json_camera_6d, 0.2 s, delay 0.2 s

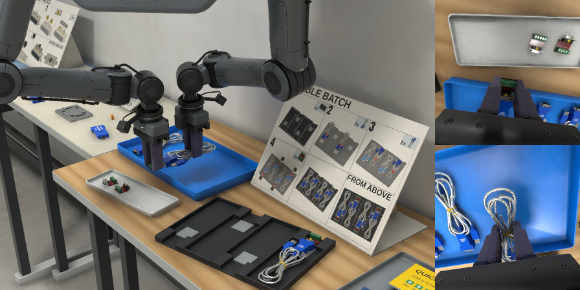R -66 15 1703, 3 91 42, 60 32 -73, 23. L -166 46 1627, 3 91 42, -62 -31 72, 25. Base. Camera 1645, -3 -91 -42
{"right": {"position": [-0.066, 0.015, 1.703], "rotation": [0.796, -0.274, 0.539, 0.604, 0.322, -0.729], "gripper": 0.023}, "left": {"position": [-0.166, 0.046, 1.627], "rotation": [-0.783, 0.284, -0.554, -0.622, -0.313, 0.718], "gripper": 0.025}, "base": [0.000, 0.000, 0.000]}

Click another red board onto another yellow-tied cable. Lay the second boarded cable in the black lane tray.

{"right": {"position": [-0.063, 0.015, 1.704], "rotation": [0.794, -0.275, 0.542, 0.607, 0.320, -0.727], "gripper": 0.000}, "left": {"position": [-0.165, 0.046, 1.627], "rotation": [-0.783, 0.281, -0.554, -0.621, -0.317, 0.717], "gripper": 0.000}, "base": [0.000, 0.000, 0.000]}
